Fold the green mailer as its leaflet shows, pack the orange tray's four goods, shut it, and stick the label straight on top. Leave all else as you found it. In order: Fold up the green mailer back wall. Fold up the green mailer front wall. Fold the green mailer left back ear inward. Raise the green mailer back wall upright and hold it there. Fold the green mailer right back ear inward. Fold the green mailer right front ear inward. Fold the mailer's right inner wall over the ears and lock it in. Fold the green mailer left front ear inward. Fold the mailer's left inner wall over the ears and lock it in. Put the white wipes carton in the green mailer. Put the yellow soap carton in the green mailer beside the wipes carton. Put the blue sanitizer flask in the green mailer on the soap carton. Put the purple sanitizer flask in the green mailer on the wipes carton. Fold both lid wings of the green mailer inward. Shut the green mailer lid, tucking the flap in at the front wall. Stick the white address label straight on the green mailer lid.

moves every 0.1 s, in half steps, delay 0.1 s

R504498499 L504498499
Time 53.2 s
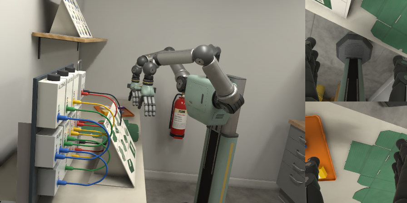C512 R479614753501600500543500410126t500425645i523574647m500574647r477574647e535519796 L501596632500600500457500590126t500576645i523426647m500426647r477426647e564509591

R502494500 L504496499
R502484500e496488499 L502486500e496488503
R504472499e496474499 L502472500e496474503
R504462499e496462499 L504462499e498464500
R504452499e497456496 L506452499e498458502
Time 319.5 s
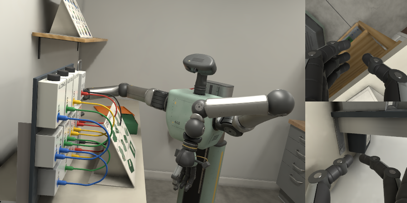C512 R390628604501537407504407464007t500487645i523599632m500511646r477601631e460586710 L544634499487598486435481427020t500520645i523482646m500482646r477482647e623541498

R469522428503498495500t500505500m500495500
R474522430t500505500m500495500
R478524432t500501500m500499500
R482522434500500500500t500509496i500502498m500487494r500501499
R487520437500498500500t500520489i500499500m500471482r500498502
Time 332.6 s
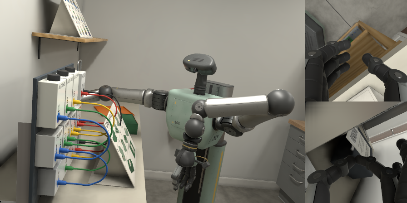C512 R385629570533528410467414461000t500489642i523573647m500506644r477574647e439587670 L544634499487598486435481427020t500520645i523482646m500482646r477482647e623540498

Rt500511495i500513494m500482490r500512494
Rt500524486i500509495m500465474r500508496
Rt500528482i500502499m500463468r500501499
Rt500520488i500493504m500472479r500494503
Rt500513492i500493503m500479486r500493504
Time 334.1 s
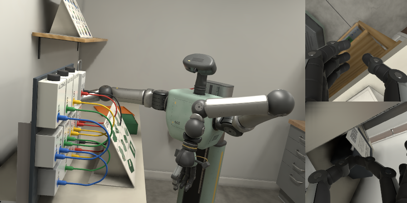C512 R385629570533528410467414461000t500492640i523584642m500503642r477584642e439587670 L544634499487598486435481427020t500520645i523482646m500482646r477482647e623540498

R510502499495496504500t500509494i500499500m500483489r500499500
R517510501491492508500t500495500i500511494m500502499r500512493
R520514499488490508500t500483503i500519489m500519505r500518489
R520512496488490508500t500482503i500516490m500522505
R519510491488490508500t500487503i500511493m500517504r500512491
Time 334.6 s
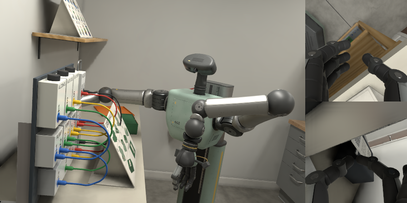C512 R389632569538523410474409466019t500481642i523595635m500517646r477595635e440591670 L544634499487598486435481427020t500520645i523482646m500482646r477482647e623540498

R519506489489490509500t500495502i500508494m500506501r500508494
R519504486491490508500m500500501
R515500484490490506500t500502501m500498500
R515500481491492505500m500497500
R519500476494494505500t500503500
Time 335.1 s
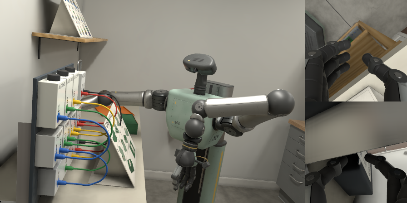C512 R393633566544517412482405473029t500476644i523603629m500522648r477603629e439595666 L544634499487598486435481427020t500520645i523482646m500482646r477482647e623540498

R519496473495494504500t500502500m500498499
R519496470497494503500
R514498480t500501501m500499500
R506498492t500501501m500499500
hold
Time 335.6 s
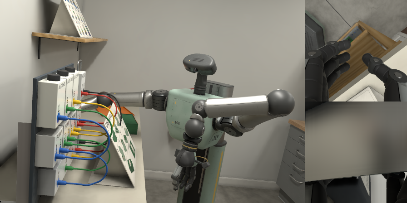C512 R396633560547516413486404475024t500478645i523603629m500520647r477603629e439596662 L544634499487598486435481427020t500520645i523482646m500482646r477482647e623540498

Rt500501500
Rt500501500m500498500
Rt500504500m500495500
Rt500505500m500494500
Rt500505500m500494500
Rt500505500m500494500
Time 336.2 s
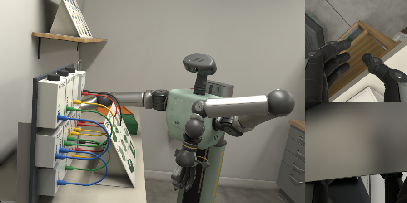C512 R396633560547516413486404475016t500482645i523603629m500515647r477603629e439596662 L544634499487598486435481427020t500520645i523482646m500482646r477482647e623540498

Rt500505500m500494500
Rt500505500m500494500
Rt500505500m500494500
Rt500505500
Rt500505500m500498499
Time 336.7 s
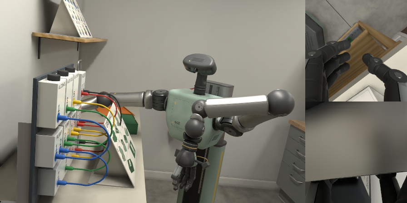C512 R396633560547516413486404475000t500489645i523603629m500507647r477603629e439596662 L544634499487598486435481427020t500520645i523482646m500482646r477482647e623540498

Rt500502499m500496498
Rt500504497i500498501m500490495r500499501
Rt500507496i500495504m500484493r500495504
Rt500509496i500494505m500483492r500492506
Rt500509496i500494505
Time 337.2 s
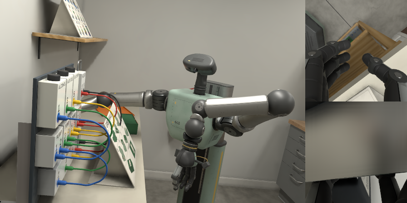C512 R396633559547516413486404475000t500490645i523599632m500506647r477599632e439596662 L544634499487598486435481427020t500520645i523482646m500482646r477482647e623540498

Rt500510496i500494505r500494505
R501492502i500493505m500484492r500493504
R500482500502500496500i500493504r500493504
R499472498503500495500i500493504r500493504
R496468498503502495500i500493504m500484492r500493504
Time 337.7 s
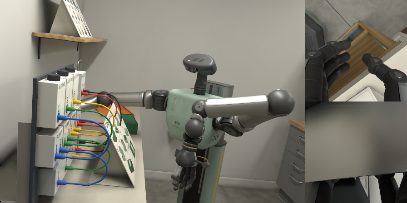C512 R396632559547515413485404475000t500492644i523590639m500505647r477589639e439595662 L544634499487598486435481427020t500520645i523482646m500482646r477482647e623540498

R495466497503504495500t500508496i500493504m500486493r500493504
R492462497505504490500t500506497i500493504m500487494r500493504
R489460494505506488500m500488494r500494503
R489458491507506486500t500502499m500493497r500497501
R491454492508508485500i500500499r500501499
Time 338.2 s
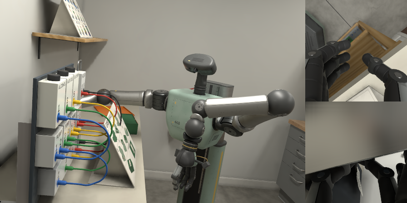C512 R393623558545515412476407471000t500492644i523580644m500505647r477579645e438591661 L544634499487598486435481427020t500520645i523482646m500482646r477482647e623540498

R493450492508510485500t500503499i500502498r500504498
R496448495507510486500i500504498r500505498
R499448498505508488500
R501464502503506492500
R503484500
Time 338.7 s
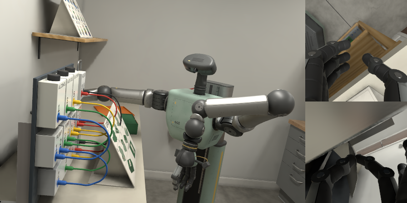C512 R391609556540516410461414468000t500491644i523583642m500505647r477583643e438586664 L544634499487598486435481427020t500520645i523482646m500482646r477482647e623540498

hold
hold
R497488527500504500500
R492476555501510502500
R490474570503518500500
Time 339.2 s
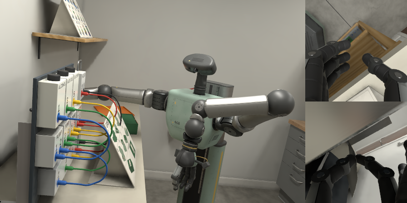C512 R389607560537516409459415468000t500491644i523584643m500505647r477583643e439584670 L544634498487598486435481427020t500520645i523482646m500482646r477482647e623540498

R492480573503520500500
R493486578504524499500e531494587
R493490583503526497500e538492592
R495492592503520497500
R502494597502514496500
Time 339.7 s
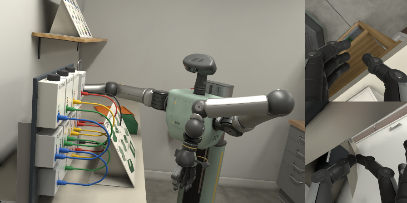C512 R386603579519519404453416474000t500491644i523584643m500505647r477583643e447583691 L544634499487598486435481427020t500520645i523482646m500482646r477482647e623540498

R510496600503510495500
R526496602503506495500
R547496605505500496500t500504498m500492496
R568498611505496496500m500493497
R587496599502492496500m500492496
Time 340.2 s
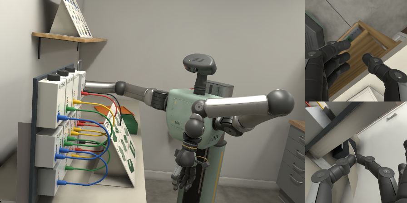C512 R392603610512522403447419475000t500491644i523584643m500505647r477583643e464584715 L544634499487598486435481427020t500520645i523482646m500482646r477482647e623540498

R599496586502492496500t500505498i500498501m500490496r500499500
R607498571503490497500t500506498i500497501m500489495r500497501
R613498563503486497500t500507497i500496502m500487494r500496502e576500551
R617496557502486496500t500508496i500497501m500486493
R610496553502486496500t500509496i500497501m500484492r500497501
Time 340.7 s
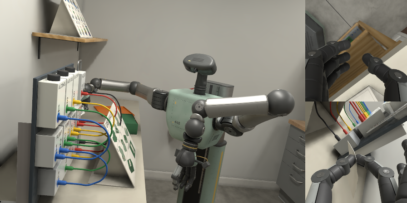C512 R420602631520523405447421470000t500491644i523580644m500504647r477580644e488584731 L544634499487598486435481427020t500520645i523482646m500482646r477482647e623541498

R570498532 L503498500
R526498509
Rt500507497m500487494
Rt500504498m500492496
Rt500503499i500502499m500494497r500502499
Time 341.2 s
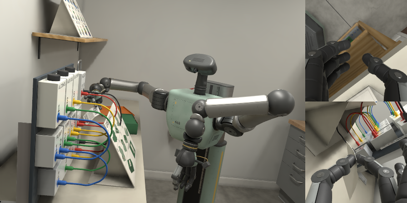C512 R432602637525524406447422466000t500491644i523578645m500504647r477578645e494583733 L544634499487598486435481427020t500520645i523482646m500482646r477482647e622541498

Ri500504498r500504499 B494495495
Ri500505498m500493497r500505498 B485487486
R502498509500500500500 B474478476
L501492513497500500500 B466471468
B459465462
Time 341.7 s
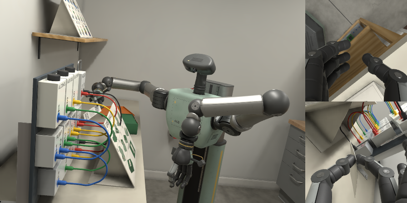C512 R433602655520524405445422469000t500491644i523583643m500505647r477583643e503583752 L538634511486598487431481430020t500520645i523482646m500482646r477482647e615540509

L500498503 B455463458
Ri500501499r500501499 B454462457
B456464458
B460467462
L502500497 B466472468
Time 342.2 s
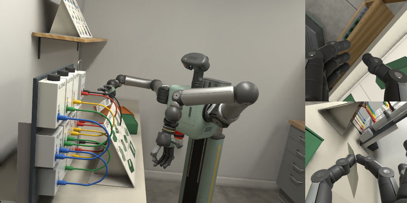C512 R441602705506524403441422477000t500491644i523583642m500505647r477583642e521583787 L524633548485598488422481441020t500520645i523482646m500482646r477482647e600540531

B475479476
B486488486
B495495494
R499498490 B495492492
B488481483
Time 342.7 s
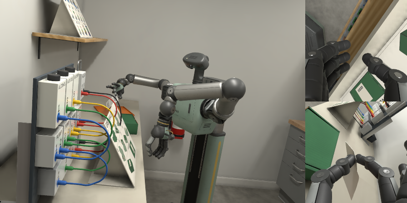C512 R449602731499524403440422482000t500491644i523584642m500505647r477584642e535583808 L518633567484598489417481447020t500520645i523482646m500482646r477482647e593541546

B480468473
B473458465
B468452460
B466450457
B466451457
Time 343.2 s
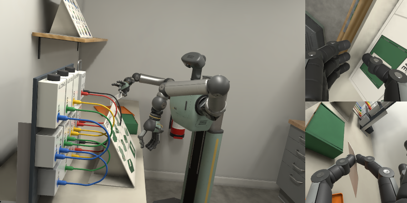C512 R457602773487524404438422490000t500491644i523584642m500505647r477584642e554583840 L506633602483598491411481458020t500520645i523482646m500482646r477482647e576540573

B468453458
B472459464
B478466470
B485477480
B492488489
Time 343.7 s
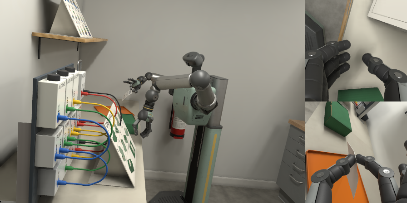C512 R471602815474523406437422498000t500491644i523584642m500505647r477584642e573583865 L498633639482598493407481470020t500520645i523482646m500482646r477482647e565540598

hold
hold
hold
hold
hold
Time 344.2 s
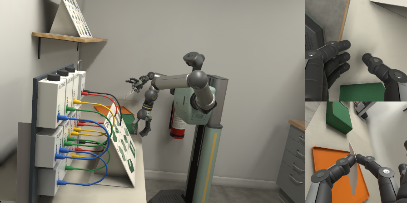C512 R473602818473524407437422498000t500491644i523584642m500505647r477584642e577583869 L497634642482598494406481471020t500520645i523482646m500482646r477482647e564540601

hold
hold
hold
R497496442497494501500 L491480508500502500500
R495496389497488503500 L479460519
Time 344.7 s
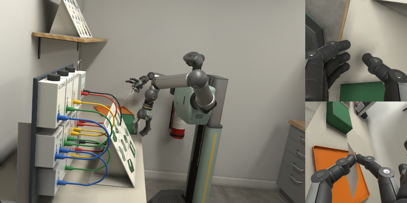C512 R473602818473524407437422499000t500491644i523584642m500505647r477584642e576585870 L497633643482598494406481471020t500520645i523482646m500482646r477482647e563540602

R492496372497484503500 L472454523500504500500
R494496372497484503500t500505498i500499501m500491496r500499501 L472458521
R494494374495486503500t500506498i500497502m500489495r500497502 L472460521502502501500
R496494379495486503500t500507497i500496502m500488494r500496502 L472462523502504501500
R495496383497486503500t500508497i500496502m500486493r500496502 L470470522
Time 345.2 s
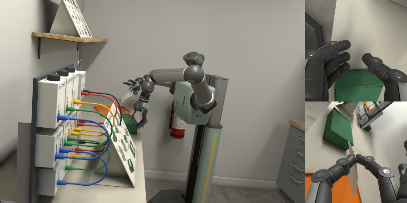C512 R472601784487519403439421493000t500491644i523582643m500505647r477582643e561590871 L489622649482598495405481474020t500520645i523482646m500482646r477482647e558534609

R494498387497486503500t500509496i500497502m500485492r500497502 L468478521500504500500
R494498391495486503500i500497501m500484492 L467486523e471486531
R496498394495486503500i500498501r500498501 L466488523e471488533
R495498396497486503500 L466492523e469492530
R496498400497486503500 L466496523
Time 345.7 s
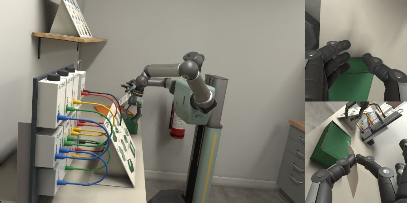C512 R470601754500516401442419487000t500491644i523578645m500504647r477578645e537586868 L479617656482598496405481476020t500520645i523482646m500482646r477482647e551530617

R497498405495486503500 L463498524
R495500408495488503500 L461498523
R497502411497490503500 L459496525499502502500
R498502413497490503500 L459498525
R497504417497490501500e422488448 L459498525
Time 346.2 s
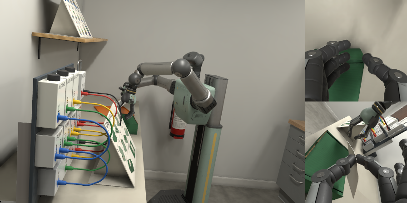C512 R469602728513512402446417483000t500491644i523578645m500504647r477578645e513582857 L468616663482598495404481477020t500520645i523482646m500482646r477482647e541530627

R498506420497490501500t500507497m500487493e427488446 L459498523
R499508424497490503500t500504498m500492496e432496443 L475498513
R498508432497492503500t500503499i500502499m500493497r500502499e440500443
R501502458i500504498r500504498
R502498486500498500500i500505498r500505498
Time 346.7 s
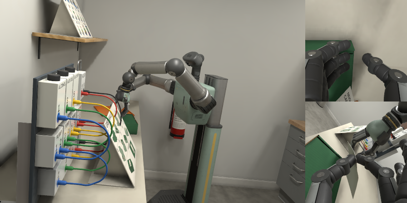C512 R468604708522510403449416480000t500491644i523579645m500505647r477578645e497580844 L460616667482598495404481477020t500520645i523482646m500482646r477482647e537531632

R504498501500500500500i500504498r500504498
hold
hold
L501500498
hold
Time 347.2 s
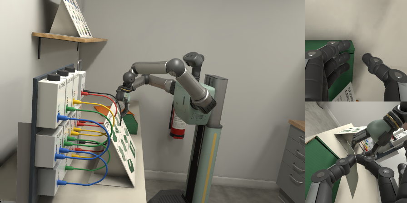C512 R468604708522510403449416480000t500491645i523583642m500505647r477583643e497580844 L460616667481598495405481477020t500520645i523482646m500482646r477482647e537531632

R503508505501500498500
R503524516503502497500
R506534521504502493500
R513536519505502491500
R519534514507502490500 L500502506
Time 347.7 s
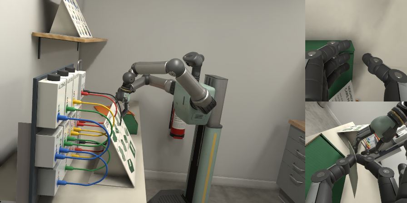C512 R469610711521511403446419479000t500491645i523583642m500505647r477583643e499582846 L460616667481598495405481477020t500520645i523482646m500482646r477482647e537531632

R523532514511504487500 L498506520
R524528512509504484500 L495508530
R522526511509502484500 L494510534
R520526509511500485500 L494510534
R517526505511500487500 L492510531
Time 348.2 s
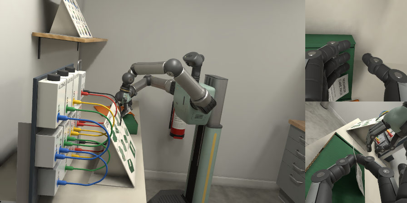C512 R473618715520516403436428475000t500491645i523583642m500505647r477583643e502584849 L459618673481598495404481477020t500520645i523482646m500482646r477482647e533532636

R516524503511502487500 L492510531
R514522502510502488500 L494510532
R510514501507500492500 L497506524
R504506499 L501502511
hold
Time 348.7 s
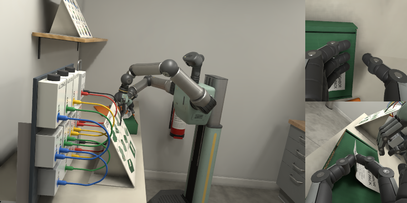C512 R477624716522522405427439469000t500491645i523583642m500505647r477583643e503584849 L456621682481598495405481477020t500520645i523482646m500482646r477482647e529534642

L503498497
hold
L499500508
R500500500500498500500 L495506528501500496500e485502529
R498500499 L494510540
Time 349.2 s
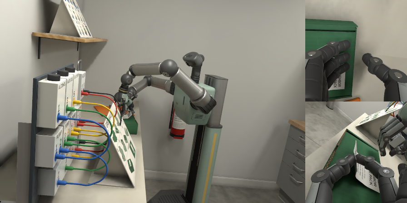C512 R477624716522522405428439469000t500491645i523583642m500505647r477583643e502584849 L456621684482598496404481477020t500520645i523482646m500482646r477482647e527534644

R498502499500498500500 L494512538501500496500
L497514530501500496500
L497514524501500496500
L496514520503500497500
L497516516501500496500
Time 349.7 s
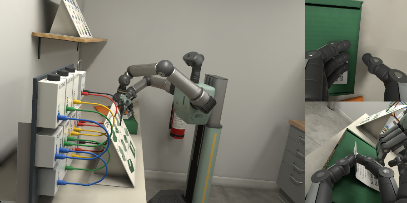C512 R476625716523522405428439468000t500491645i523583642m500505647r477583643e502584848 L454625693486599496404486477020t500520645i523482646m500482646r477482647e523537652

R501498498 L499514510501500496500
hold
L502502501r500499500
hold
hold
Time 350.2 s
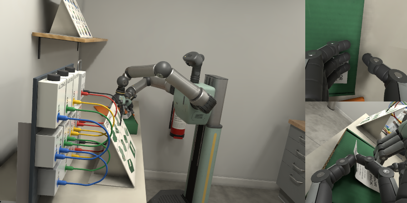C512 R476625716523522405428439468000t500491645i523583642m500505647r477583643e501584848 L453627695488599497403488477020t500520645i523482646m500482646r477483646e521539654

Lr500498501
Lm500499501
R502500501
hold
Lr500498501
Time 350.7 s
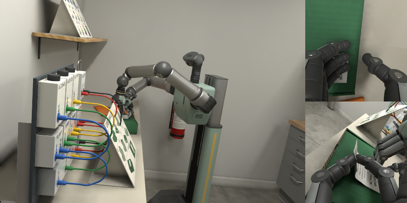C512 R476625716523522405428439468000t500491645i523583642m500505647r477583643e502584848 L453627695488599498403488477020t500520645i523482646m500482646r477483646e521539654

R503498499
hold
Lr500497501
L503506499
L503508499m500499501
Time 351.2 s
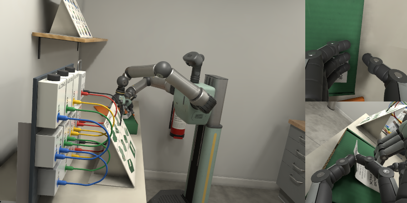C512 R476625716523522405428439468000t500491645i523583642m500505647r477583643e502584848 L453627695488599498403488477020t500520645i523482646m500482646r477483646e521539654

L503510499m500498501
hold
L503512499
Lr500496501
L504512499
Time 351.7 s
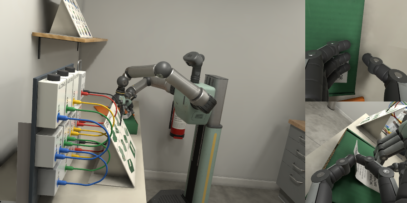C512 R476625716523522405428439468000t500491645i523583642m500505647r477583643e502584848 L453628695488599498403488477019t500520645i523482646m500483646r477483646e521539654

L508512501i500500501m500497502r500495502
L512512502
L516512501m500495503r500494503
L518512502i500497502m500493503r500492503
L518512502i500495502m500491503
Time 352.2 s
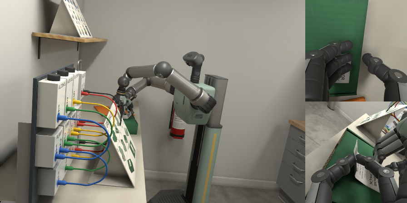C512 R476625716523522405428439468000t500491645i523583642m500505647r477583643e502584848 L455628695488599498404487477015t500520645i523486645m500487645r477486645e522539653

Li500494502m500490503r500489503
Li500493503m500489504r500489504
Li500493503m500489504r500489504
Li500493502m500489503
Rt500503499i500501500m500495498r500501500 Li500492502m500488503r500489503
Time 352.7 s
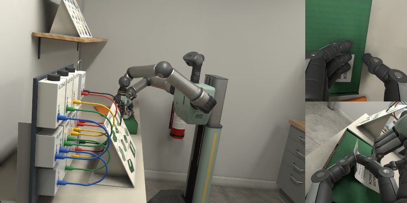C512 R476625716523522405428439468000t500491645i523583642m500505647r477583643e502584848 L456628696488599498404487477017t500520645i523484646m500485646r477484646e522538652

R504498501t500501499i500501500m500498499
R505498504t500499500i500499500m500501500r500499500 Lm500488503r500489503
R505498506i500499500r500499500 Li500492502r500489503
R505496510t500499500m500501500 Lm500488503r500489503
R504496514t500499500m500501500 Lr500489503
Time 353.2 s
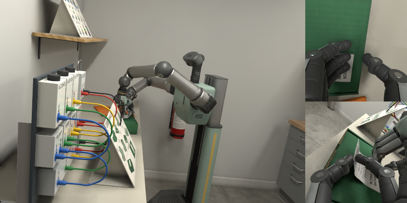C512 R477625717523522405428439468000t500489645i523583642m500506647r477583643e503584850 L456628696488599498404488477020t500520645i523482647m500482646r477482647e522538652

R503496516t500497500m500503500
R503496518t500494499i500506497m500508500r500506496
R504494520t500491499i500511493m500509500r500512493
R504494522t500490499i500513492r500515490 Li500496501m500494502
R504494522t500492499i500512492r500512491 Li500497501m500496502r500495502
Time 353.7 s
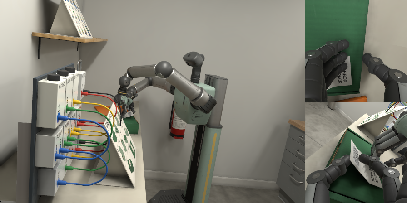C512 R477624722522522405428438468015t500481645i523593637m500514647r477594636e507584853 L456627696488599498403488477025t500520645i523479647m500477647r477477647e522538652

R507492525500498500500t500494499i500508493r500508494 Li500498501m500497502r500497502
R506492527t500496500i500504496r500505496 Lm500498501r500499502
R507494519t500498500i500504496 Li500499500r500500502
Rt500503501i500502498 Li500499500m500499501r500500502
Rt500505501r500502498 Li500499500m500499501r500500502
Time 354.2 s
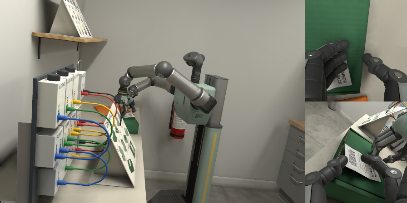C512 R478623728523522405428438468022t500476644i523598633m500516647r477601631e511584856 L457627696489599498403489477023t500520645i523480647m500479647r477478647e522538652

Rt500505501 Li500501500m500499501r500501501
Rt500504500i500505495 Lm500500501r500501501
R501500498 Li500501500r500501501
R499500497 Li500501500r500502501
R499502497 Li500501500m500500501
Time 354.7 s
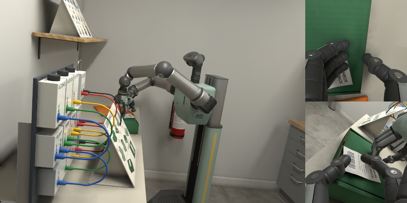C512 R477623727523522405428438468016t500482645i523597634m500516647r477601631e510584855 L457627696489599499403489477022t500520645i523481647m500480647r477480647e522539652

Li500501500m500500501r500502501
Lm500501500
Lr500502501
Lr500503501
Rt500497501i500504496m500503500r500502498 Lr500503500
Rt500484505i500498502m500517504r500495504 Lm500501499
Rt500463505i500487508m500537504r500485510 Lr500503500
Rt500454501i500485510m500543501r500478513 Lr500503500
